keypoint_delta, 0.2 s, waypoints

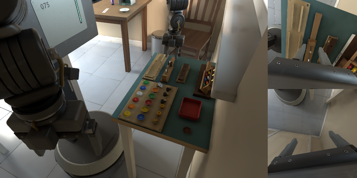R -149 316 178, 0 100 0, 100 0 -1, 110. L 190 511 853, 0 100 0, 93 0 -37, 44. Camera 588, -3 66 75, 100 5 0

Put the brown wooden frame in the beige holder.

R500500500501500500501500501 L500514501
